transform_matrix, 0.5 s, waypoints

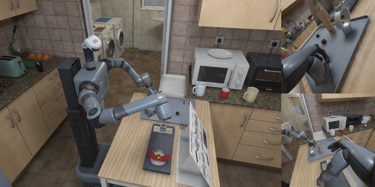R 544 -321 298, -49 43 -76, 66 75 0, 96, tips 17 -13 122, 29 106 123, 6 107 125, -18 107 121. L 493 166 3, 0 0 -100, -81 58 0, 7, tips 17 -29 108, 25 -61 109, 6 -44 67, -13 -41 59. Base. Camera 551 -1178 1005, -10 82 -56, 99 12 0
right matrix: -0.570 0.663 -0.485 0.544 0.509 0.749 0.425 -0.321 0.645 -0.005 -0.764 0.298; gripper: 0.096; thumb: 0.017 -0.013 0.122; index: 0.029 0.106 0.123; middle: 0.006 0.107 0.125; ring: -0.018 0.107 0.121
left matrix: -0.582 -0.813 0.001 0.493 -0.813 0.582 0.000 0.166 0.000 -0.001 -1.000 0.003; gripper: 0.007; thumb: 0.017 -0.029 0.108; index: 0.025 -0.061 0.109; middle: 0.006 -0.044 0.067; ring: -0.013 -0.041 0.059
base: 0.000 0.000 0.000

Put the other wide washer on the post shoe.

right matrix: -0.570 0.663 -0.486 0.545 0.509 0.749 0.425 -0.321 0.645 -0.005 -0.764 0.298; index: 0.029 0.106 0.124
left matrix: -0.582 -0.813 -0.001 0.493 -0.813 0.582 0.001 0.165 0.000 0.002 -1.000 0.017; gripper: 0.000; thumb: 0.018 -0.032 0.106; index: 0.025 -0.058 0.108; middle: 0.006 -0.045 0.066
